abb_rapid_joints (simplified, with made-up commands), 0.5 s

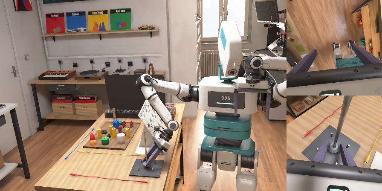R joints -55 136 21 131 -134 73 145, 429 -392 43, 44 -51 -74, -76 -65 0, 42. L joints 145 35 -106 103 -44 97 -115, 344 143 352, 0 0 -100, 0 -100 0, 128. Torso joints 380. Base. Camera 1690 181 890, -87 -39 -31, -39 92 -7
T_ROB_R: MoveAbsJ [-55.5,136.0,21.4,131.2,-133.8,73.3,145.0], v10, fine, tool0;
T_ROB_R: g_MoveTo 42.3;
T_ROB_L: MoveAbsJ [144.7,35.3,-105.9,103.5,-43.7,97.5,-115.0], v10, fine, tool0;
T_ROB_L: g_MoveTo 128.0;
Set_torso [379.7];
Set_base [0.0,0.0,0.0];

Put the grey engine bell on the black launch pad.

T_ROB_R: MoveAbsJ [-58.8,136.4,21.6,129.5,-135.8,72.9,146.4], v40, fine, tool0;
T_ROB_R: g_MoveTo 32.3;
T_ROB_L: MoveAbsJ [144.7,35.1,-105.9,103.3,-43.6,97.5,-115.0], v10, fine, tool0;
Set_base [0.1,-0.1,0.0];
